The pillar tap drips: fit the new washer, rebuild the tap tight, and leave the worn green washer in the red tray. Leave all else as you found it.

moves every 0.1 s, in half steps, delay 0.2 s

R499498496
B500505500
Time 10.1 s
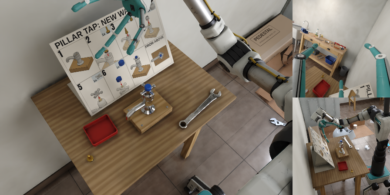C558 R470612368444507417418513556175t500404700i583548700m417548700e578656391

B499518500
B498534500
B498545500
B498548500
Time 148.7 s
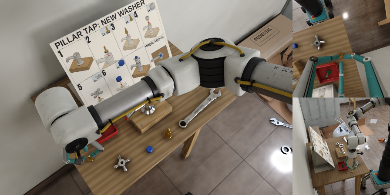C558 R451686315500600499402500518019t500484699i514508699m486508699e539608341

R500520498
hold
hold
hold
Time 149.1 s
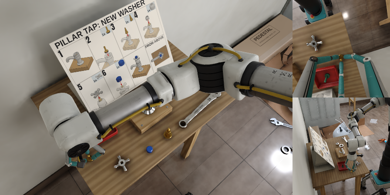C558 R451691315500600499402500518019t500484699i514508699m486508699e539610340

hold
Rt500504500i496498500m504497500
hold
Rt500504500i496498500m504497500
Rt500504500i496498500m504498500
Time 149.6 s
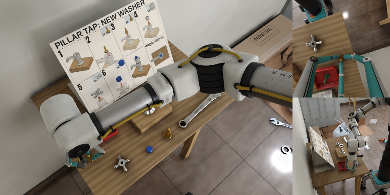C558 R451691315500600499402500518015t500486699i512507699m488507699e539610340

Rt500504500i496498500m504498500
Rt500504500i496498500m504498500
Rt500501500i499499500m502499500
Rt500504498i495496497m507496497
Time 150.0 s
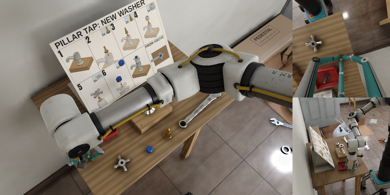C558 R451691315500600499402500518006t500491700i508505700m492505700e539610340

Rt500508496i490494495m512493494
Rt500508497m511494495
R500494498m510494496e496490503
R500486498m509494496
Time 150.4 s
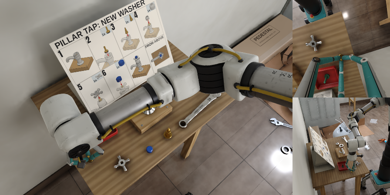C558 R451691315500600499402500518004t500492699i507504699m493504699e539610340

R502472502502496500500
R509458506502492500500
R521444517500486500500
R538436530500478500500
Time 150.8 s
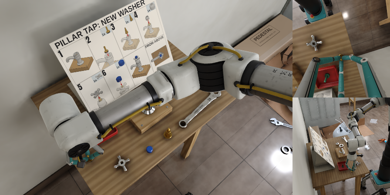C558 R451689315500600500401500517004t500492699i507504699m493504699e539607341

R555430547500470500500
R568426561500462500500
R577426568500456498500
R579428569500452498500
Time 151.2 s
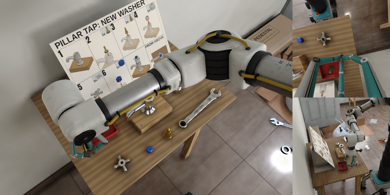C558 R457679320499600500400499504003t500492699i507504699m493504699e547602350

R581436569500450498500e582452561
R579440569500448498500e581452555
R580444571500448498500e584454550
R582446571500448498500e587458544
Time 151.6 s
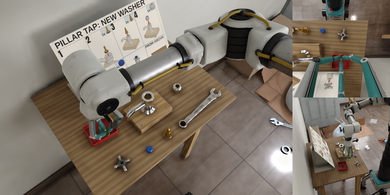C558 R470668332499600500402499478003t500492699i507504699m493504699e560595360

R584450574500450498500e590462539
R587454576500450500500e598462536
R587462576500454500500
R584472574500458500500
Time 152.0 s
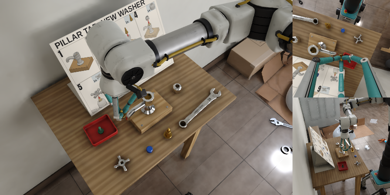C558 R483660344500600500412499452003t500492699i507504699m493504699e574589367

R575488566500466498500
R560504554502472498500
R543516537502480498500
R526522520
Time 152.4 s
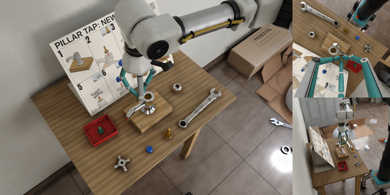C558 R496656356499600499426499433003t500492699i507504699m493504699e588586370

R512518508502492498500
hold
R500504498500498500500
hold
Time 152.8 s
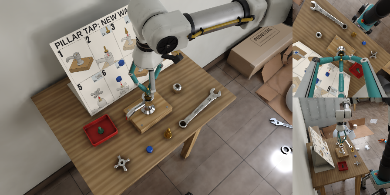C558 R501660360500600500431500428003t500492699i507504699m493504699e591587370

hold
hold
hold
hold
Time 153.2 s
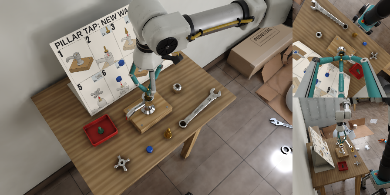C558 R501660360500600500431500428003t500492699i507504699m493504699e592587370

R499504496
R499510496
R499516496
R499518496
R500520498
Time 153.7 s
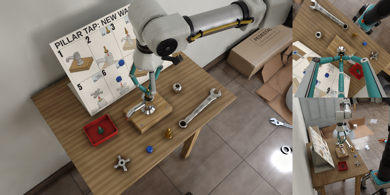C558 R501662360500600500431500428003t500492699i507504699m493504699e592588370

R500518498
R500516498
R499512496
Ri491494497
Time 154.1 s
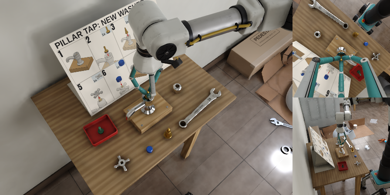C558 R501665360500600500431500428003t500492699i507504699m493504699e592589369

hold
hold
hold
Rt500504499i496497498m505497498
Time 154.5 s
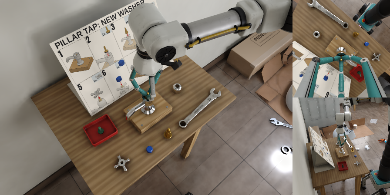C558 R500666360500600500431500428003t500492699i507504699m493504699e592590369

Rt500501500i500501500m501500500
R500498498500498500500t500499500i501501500m499500500
Rt500498500i501501500m499501500
R500496498t500498500i502501500m498501500
R499494496t500497500i502501500m498501500
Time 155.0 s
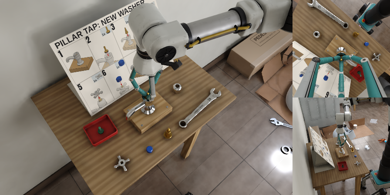C558 R500666360500600500431500427007t500490699i508505699m492505700e592590369

R499486496t500492500i508504500m492504500
R501478496t500490500i509505500m490506500
R505468491502496500500
R510462486502488500500i504502500
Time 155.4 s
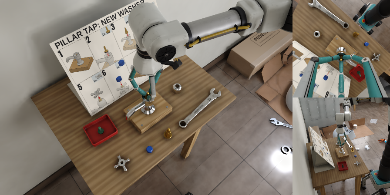C558 R500665360500600499432500427019t500483699i514508699m486508700e592589369

R516468473500476500500t500499500
R524478463500466500500
R529494456500458500500
R532502454500454500500
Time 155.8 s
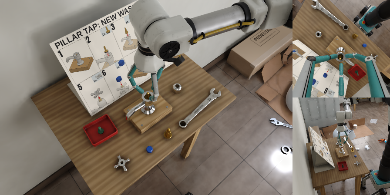C558 R502660357500600500437500422032t500478699i519511699m481511700e593587370

R530510454500452500500e527496501
R529512456500450500500e522498500
R527516459500450500500
R525518459500450500500
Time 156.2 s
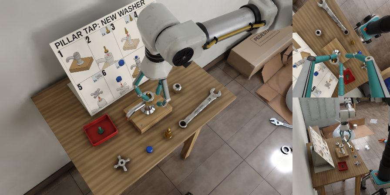C558 R507661351500600500459500409032t500478699i520511699m481511700e597587370

R525520459500452500500
R526522461500452500500
R526524461500452498500
R526526461500452498500
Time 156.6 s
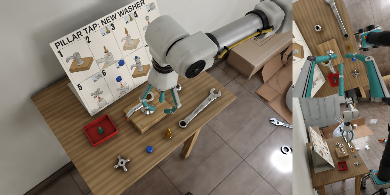C558 R511664345499600500485500401032t500478699i520511699m481511700e600588370

R524528463500454500500
R522530466500458500500
R519530470500464500500
R514530475500470500500
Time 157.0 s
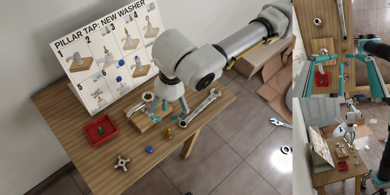C558 R515668339500600500511500401032t500478699i520511699m481511700e602590369

R509526482500478500500
R506520489500484500500
hold
hold
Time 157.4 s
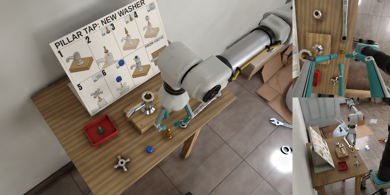C558 R518673336500600500527500404032t500478699i520511699m481511700e602592369

hold
R500500498
hold
hold
hold
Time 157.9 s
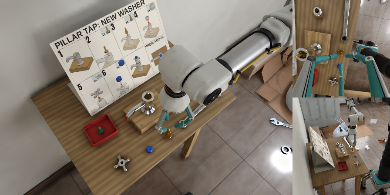C558 R518675336500600500530500405032t500478699i520511699m481511700e603593368

R502508498500504500500
R504518497500510500500
R504538497500512500500
R504554497500512500500
R502564498
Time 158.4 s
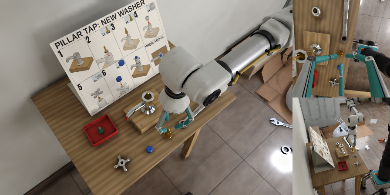C558 R518677336500600500526500403032t500478699i520511699m481511700e603594368

R500564498
R500556498
R500546498502502500500
R499532496
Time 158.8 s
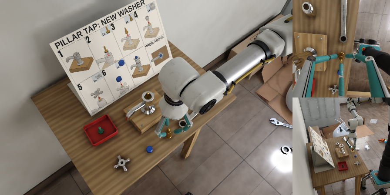C558 R519687336500600500523499403032t500478699i520511699m481511700e603600366

R499522496
R499512496500500500500
hold
R500500498
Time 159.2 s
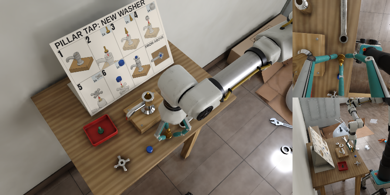C558 R518692336500600500522500402032t500478699i520511699m481511700e603602366

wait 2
Rt500504500i496498500m505497500
hold
Rt500504500i496498500m505497500
Rt500504500i496498500m505497500
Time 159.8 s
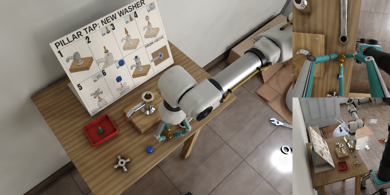C558 R518692336500600500522500403027t500480699i518510699m483510700e603602366

Rt500504500i496498500m505497500
Rt500504500i496497500m500500499
Rt500499500i496497500
Rt500502499i498499499m505497498
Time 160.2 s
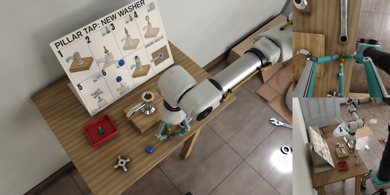C558 R518692336500600500522500403017t500485700i513508700m487508700e603602366

Rt500506498i493496497m510494497
Rt500509497i492495496m512493497
R500494498t500509497i490494496m511493496
R500486498m511493496e503486506
R498472498i490494496
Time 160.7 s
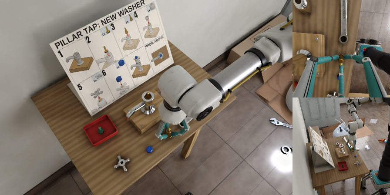C558 R518692336500600500522500403015t500486699i512507699m488507699e603602366

R494456501
R490440510
R483424521500502500500i489493496m512492496
R473410533t500510497i488492495m514491495
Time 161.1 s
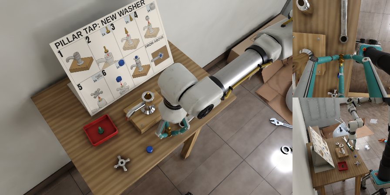C558 R518688336500600500522500403015t500486699i512507699m489507699e602599367

R463398545500504500500t500512496i486492494m515490494
R455392555i485491494m515490493
R450392562500504500500
R448400564
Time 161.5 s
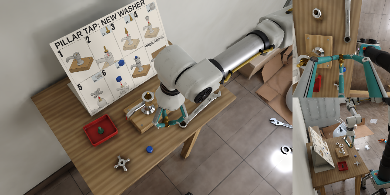C558 R514674342500600500521500402014t500486699i512506699m489507699e600591369

R450412564500504500500
R454430559
R458452552
R469476540
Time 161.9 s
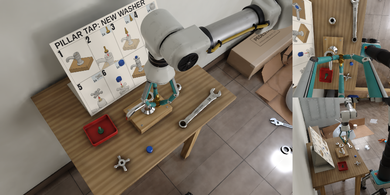C558 R506659353500600500519500402014t500486699i512506699m489507699e595583370

R478496524
R488506510
hold
hold
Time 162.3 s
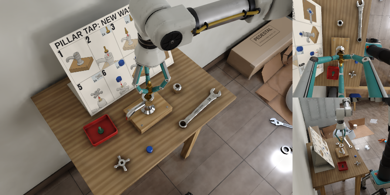C558 R501656359500600499519499402014t500486699i512506699m489507699e592582370

hold
R500498498m515489493
hold
hold
hold
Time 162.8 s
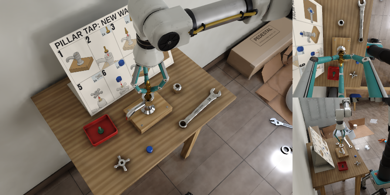C558 R501657360500600500519500402014t500486699i512506699m489506699e592582370

R499504496502502500500
R499512496e502500500
R499520494
R499524496500502500500
R501526496
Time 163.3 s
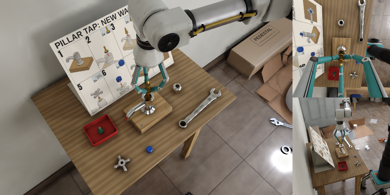C558 R501658360500600500518500402014t500486699i512506699m489506699e592583370

R499526496
R499520496
R499516496
hold
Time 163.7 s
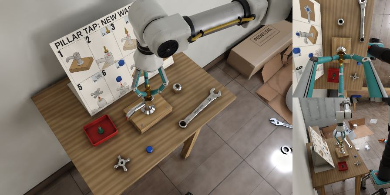C558 R501662360500600500517500401014t500486699i512506699m489506699e592585370

hold
hold
R500500498500542500500
R500500498500584500500
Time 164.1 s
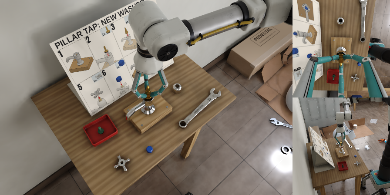C558 R501664359500600500517500401014t500486699i512506699m489506699e592585370

R500500498500620500500i486492494m514488493
R502500498500634500500t501511496e504516497
R502502498500638498500
R502500498500638498500
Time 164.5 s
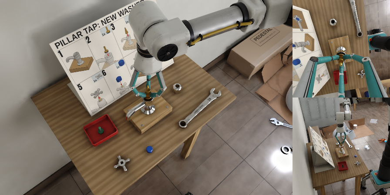C558 R500664359500600500474500403014t500486699i512505699m489507699e592588370

R502500498500638498500
R502500498500640500500e506516497
R502500498500640500500
R502500498500640500500
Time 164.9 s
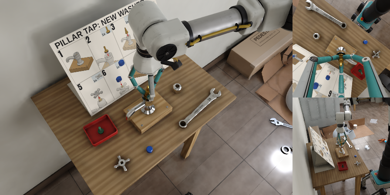C558 R500664360500600500415500448014t500486698i512506699m489507699e592590369

R501500496500638500500t501511497m514487493
R501500496500638500500
R501500496500640500500e503520495
R501500496500640500500
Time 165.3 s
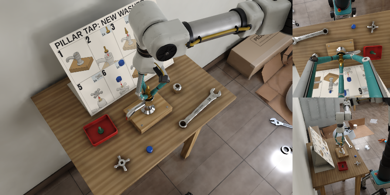C558 R500664360500600500402500521014t500486699i512506699m489506699e592593368

R501500496500640500500
R501500496500638500500
R501500494500638500500e501522494
R501500494500640500500
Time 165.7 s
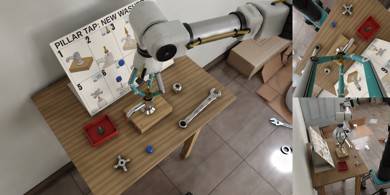C558 R500664360500600500444500583014t500486699i512506699m489506699e592597367

R501500494500640500500
R501500494500640500500
R499500494500638500500e501524492
R499500494500632500500t501511497i484493495m513486494
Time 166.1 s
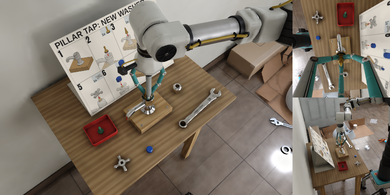C558 R501664360500600500517500598014t500486699i512506699m489506699e592601366

R499500494500596500500
R499500496500556500500
Rt501512496i485492494
hold
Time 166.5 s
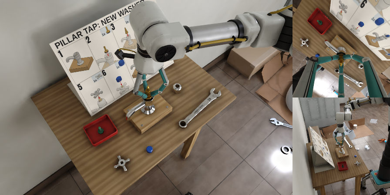C558 R501664360500600500574500568014t500486699i512506699m489506699e592603365

Rt501511496
hold
Rt501509498i489494496m510490495
R499500496500496500500t500503500i496498499m504497499
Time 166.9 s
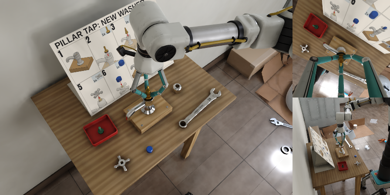C558 R501664360500600500578500563014t500485699i512505699m489506699e592604365

R499500496500486500500t500499500i501500500m499500500
R499500496500450500500i501501500m499501500
R499500496500412500500t500498500i501501500m498501500
R500498498500382500500t500498500i502501500m498501500e506474509
R500498498500368500500t500496500i503501500m497502500
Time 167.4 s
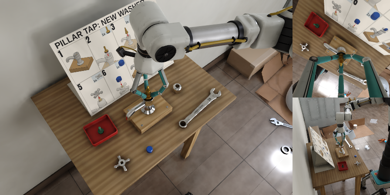C558 R501664360500600500569500573018t500483699i513507699m487507699e592603365

R500498498500362500500t500497500i503501500
R499498496500360500500t500500499
R500498498500360500500t500501500i501501500m498501500
R500496498500360500500i501501500m498501500e503474508
